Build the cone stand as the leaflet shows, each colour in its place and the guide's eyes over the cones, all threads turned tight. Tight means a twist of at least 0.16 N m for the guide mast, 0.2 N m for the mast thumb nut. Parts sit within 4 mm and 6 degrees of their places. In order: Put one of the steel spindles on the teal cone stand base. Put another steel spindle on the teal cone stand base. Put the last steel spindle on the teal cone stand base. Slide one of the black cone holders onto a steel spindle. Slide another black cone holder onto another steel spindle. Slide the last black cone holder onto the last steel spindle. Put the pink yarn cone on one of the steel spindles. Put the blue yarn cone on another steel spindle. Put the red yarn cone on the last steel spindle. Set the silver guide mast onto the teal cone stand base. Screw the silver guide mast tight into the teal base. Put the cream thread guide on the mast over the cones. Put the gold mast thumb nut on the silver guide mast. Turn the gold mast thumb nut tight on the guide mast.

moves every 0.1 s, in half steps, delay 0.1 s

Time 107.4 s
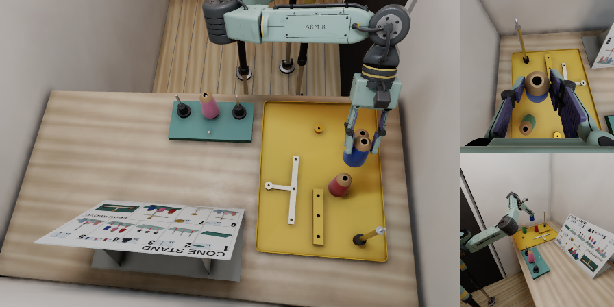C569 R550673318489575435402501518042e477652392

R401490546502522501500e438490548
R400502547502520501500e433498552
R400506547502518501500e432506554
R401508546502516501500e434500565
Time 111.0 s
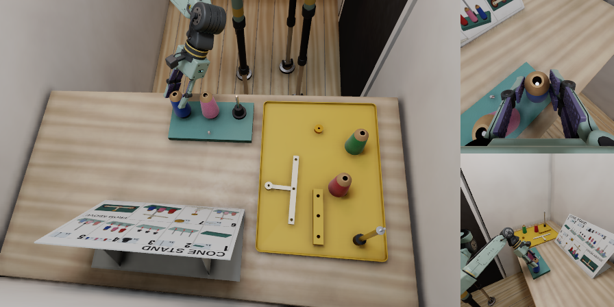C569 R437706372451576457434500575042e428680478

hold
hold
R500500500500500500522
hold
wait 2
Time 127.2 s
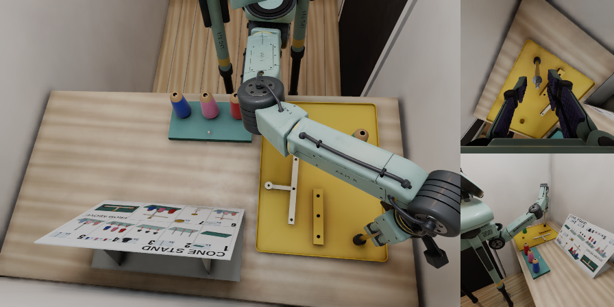C569 R559683272500600500410500456036e498652331

R500550500e480524494
R500536500e485518497
R500518500
hold
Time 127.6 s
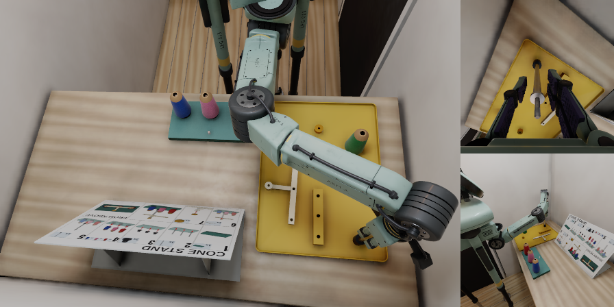C569 R559695272500600500410500456036e493658329

hold
R500500500500500500464
hold
hold
hold
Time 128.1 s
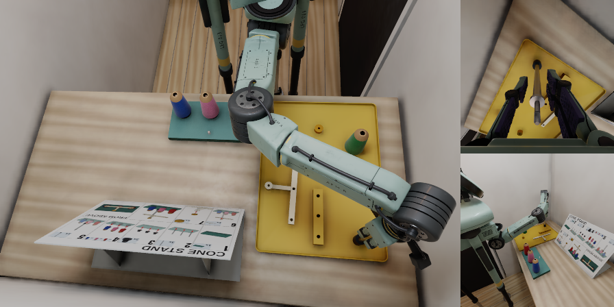C569 R559695272500600500410500456026e493658329

hold
hold
hold
hold
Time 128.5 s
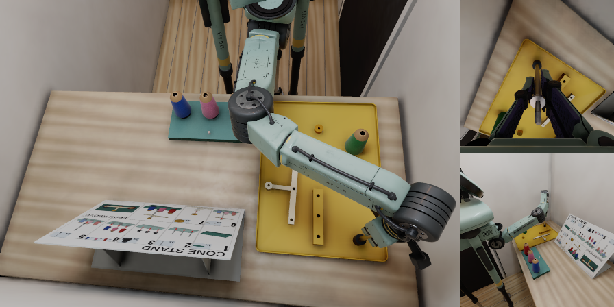C569 R559695272500600500410500456011e493658329

hold
hold
hold
hold
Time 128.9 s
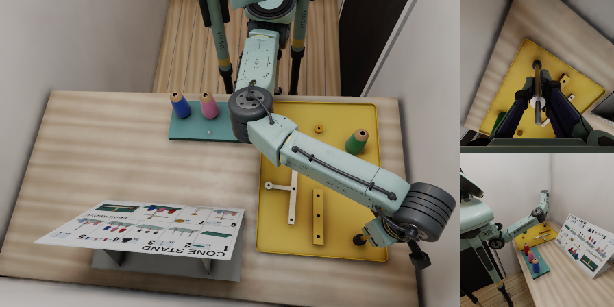C569 R559695272500600500410500456010e493658329

R501488503
R501476503
R500462500
R500454500
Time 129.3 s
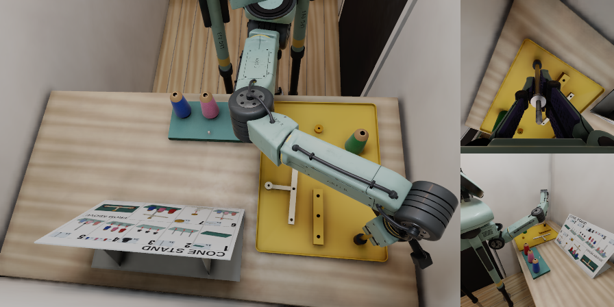C569 R559693272500600500410500456009e494657330

R500460500
R500470500
R500484500
hold
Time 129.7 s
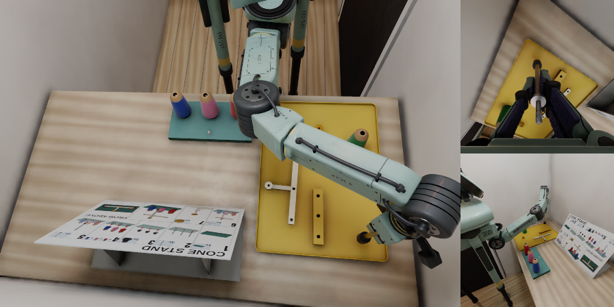C569 R559684272500600500410500456009e497653331

hold
B499500500
B494502498
B484505495
B472509492
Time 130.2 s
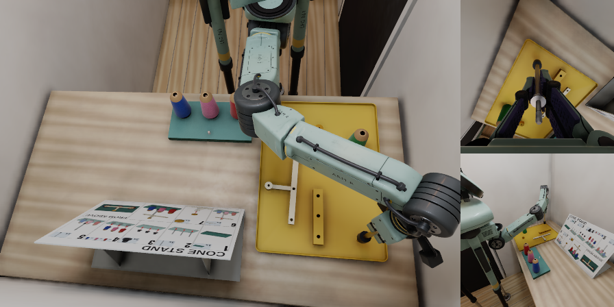C569 R558684272500600500410500456009e497653332

B461512490
B451514487
B445516485
B442518483
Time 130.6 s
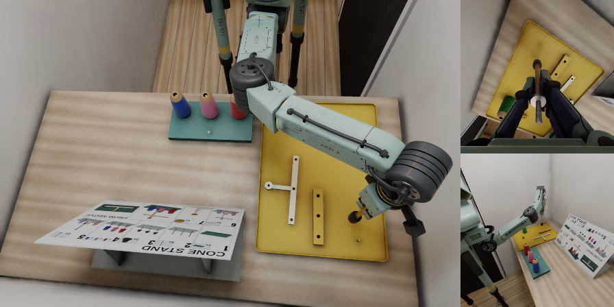C569 R553684290500600500409500459009e493653355

B440518483
B440518483
B443517484
B447516485
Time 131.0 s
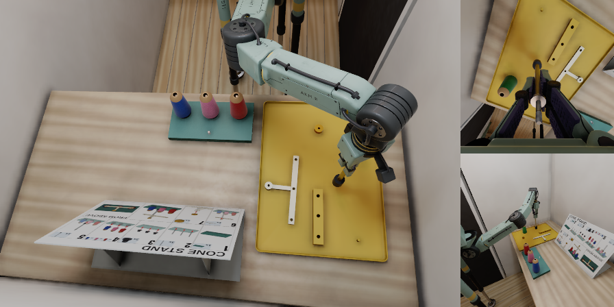C569 R546684312500600500407500463009e490653376

B454514487
B463512489
B474508492
B485504496
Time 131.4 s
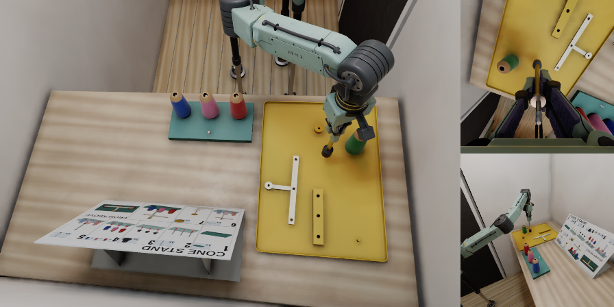C569 R542684332500600499406500467009e488653398

hold
hold
hold
hold
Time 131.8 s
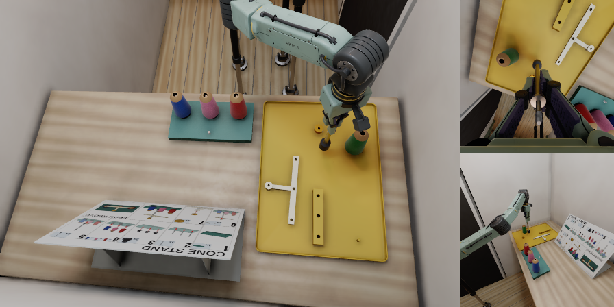C569 R541684335500600500405500468009e488653401

hold
hold
hold
R482500505500508500500
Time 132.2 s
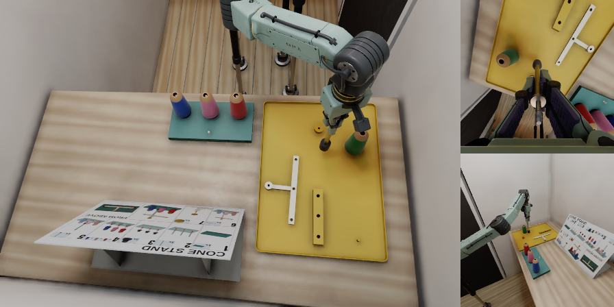C569 R541684335500600500405500468009e488653401

R462500511500518500500
R437500516500530500500
R415500521500538500500e426496530
R408500524501540498500e421494537
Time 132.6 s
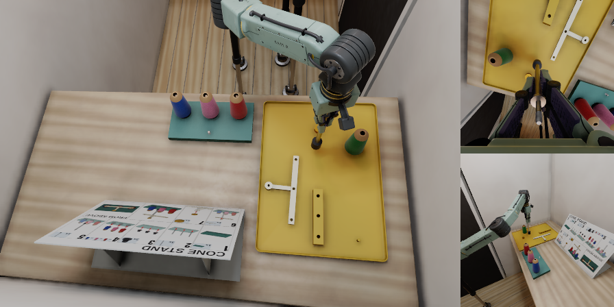C569 R531684338500600499401500484009e475653406

R410500525503540499500e430494538
R413500524502544501500e437494538
R417500522502548501500e443494540
R414500523502550501500e444496542
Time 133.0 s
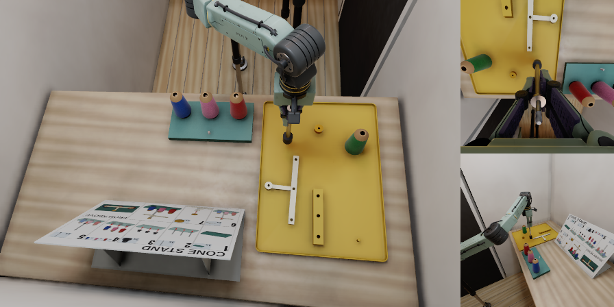C569 R514684342500600499401500512009e464652412

R408500524500552500500e445496545
R410500525500552500500e448496547
R415500524501550498500e456496543
R417500522503544499500e460496543
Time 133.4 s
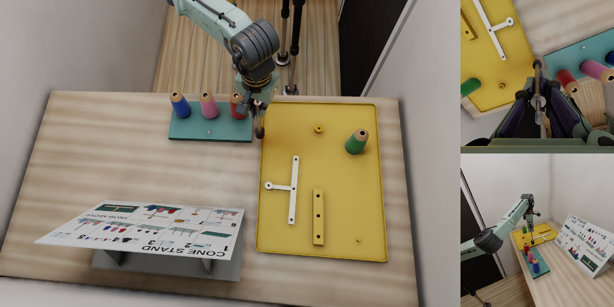C569 R492685348500600499415500553009e449651425

R411502523502542501500e461496546
R408502524500542500500e462498547
R411500523500538500500e468498546
R428500520502532501500
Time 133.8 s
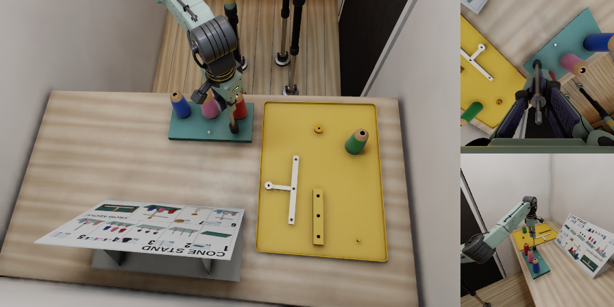C569 R472685353501600500437501578009e440651435

R455500511502522501500
R478500505
R493500503499504502500
hold
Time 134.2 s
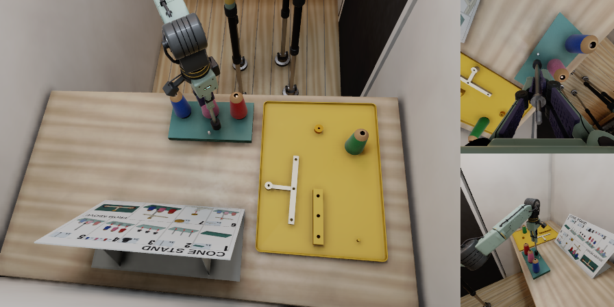C569 R464685356500600500448500586009e438651438

R501498498500500500500
hold
R500500500
R497500501
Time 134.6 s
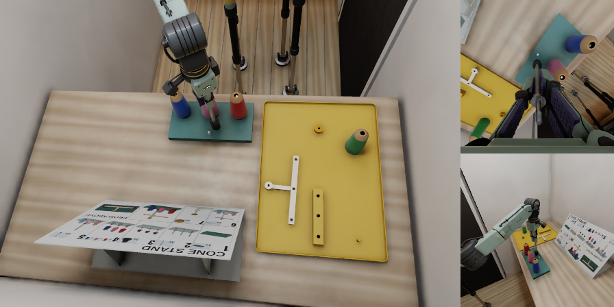C569 R464685355500600500449500586009e439651438

R487500494
R477500488
R474502485501500498500
R475502486
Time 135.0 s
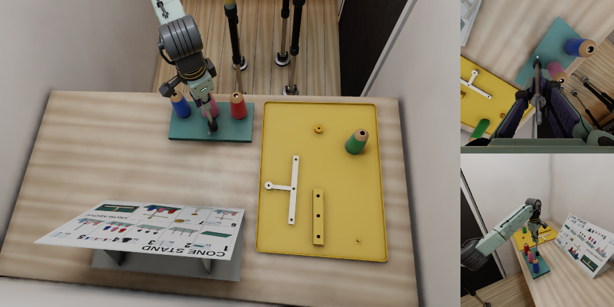C569 R461685354500600500449500586009e439652437

R484506492e502498497
R495510497
R500512500
R500514500
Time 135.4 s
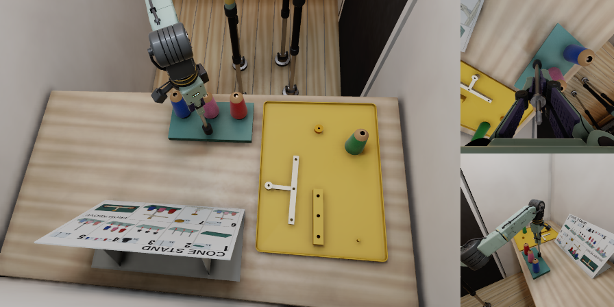C569 R457687352501600501449500586009e439652436

R500514500
R500514500
hold
R499502502
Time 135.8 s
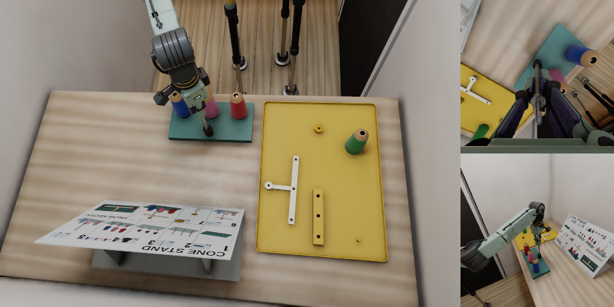C569 R458690352501600501448500586009e438654437

hold
hold
R497502501500542500500e501492503
R497502501500584500500
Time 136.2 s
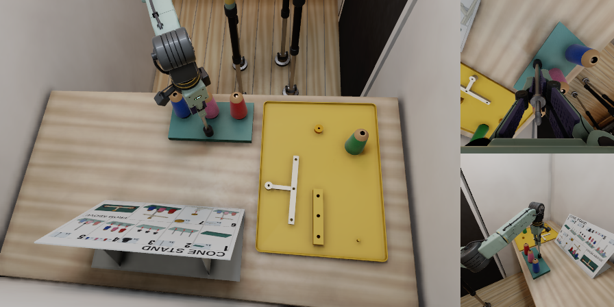C569 R458690352501600500451500587009e438654437

R497502501500602500500e505480508
R497502501502602501500
R496502502502602501500e506478509
R496502502500602500500
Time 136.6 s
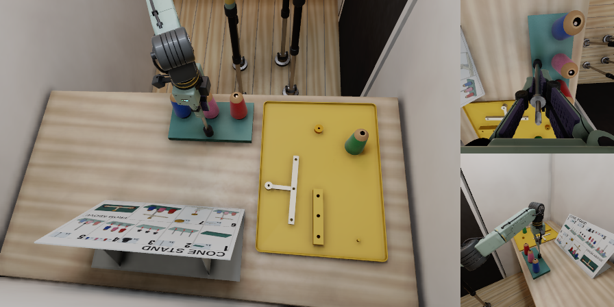C569 R458690352501600500524500597009e439651438

R498502503500604500500e497498505
R498502503501602498500
R498502503501602498500
R498502503501604498500e499502502
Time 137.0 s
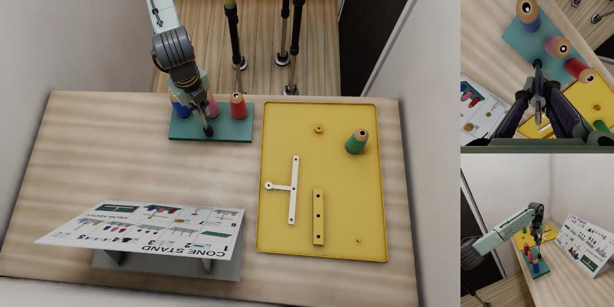C569 R458690353501600499589500545009e439648440

R500502504501604498500
R501502503501602498500e496508500
R501502503501600498500
R501502503501602498500
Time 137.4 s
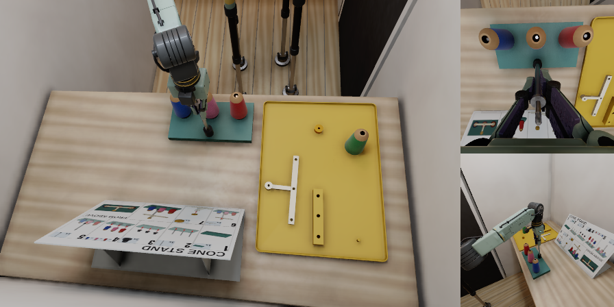C569 R458690353500600499598500479009e439649440

R501502503501602498500e498504499
R501502503501602498500
R502502501500602500500
R502502501500602500500e499504497
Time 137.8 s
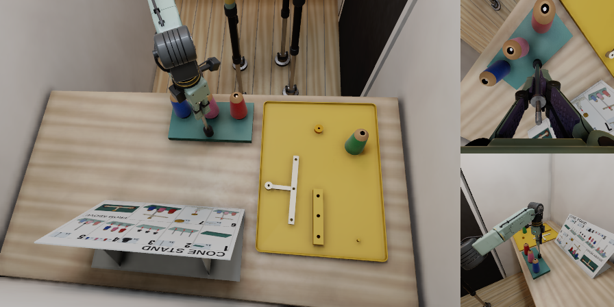C569 R458690353499600499548500412009e439648440

R502502501500602500500
R502502501500602500500e500502496
R500502500500602500500
R501502498500602500500
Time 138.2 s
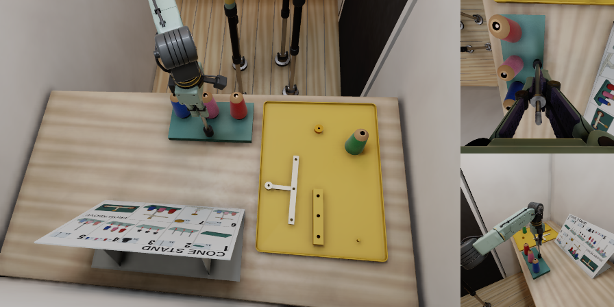C569 R458690353499600500473500404009e439649439

R501502498500600500500
R501502498500596500500
R500502500500558500500
hold
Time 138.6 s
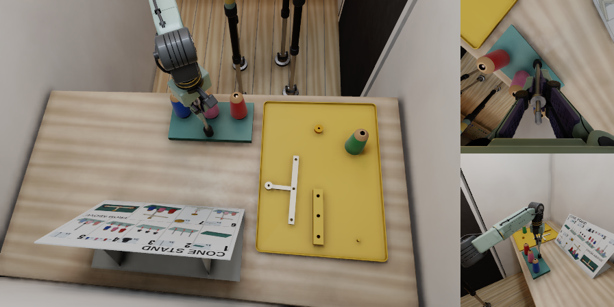C569 R458690353500600500422500438009e440646439

hold
hold
R500502500500500500519
hold
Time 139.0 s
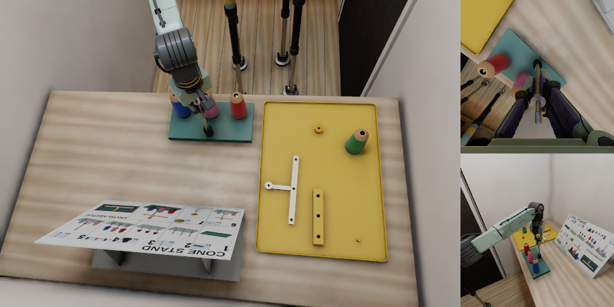C569 R458690353500600500421500439011e440646439

hold
hold
hold
hold
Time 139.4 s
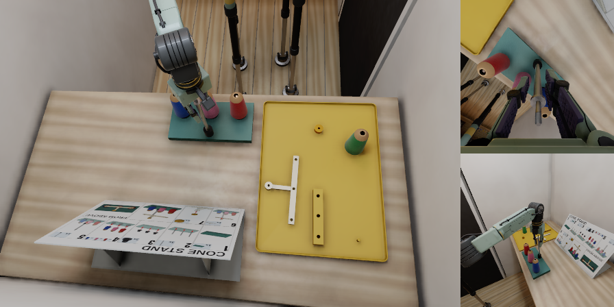C569 R458690353500600500421500439028e440646439

R501498498500476500500
R500498500500436500500e497508498
R500498500500408500500
R500494500500398500500
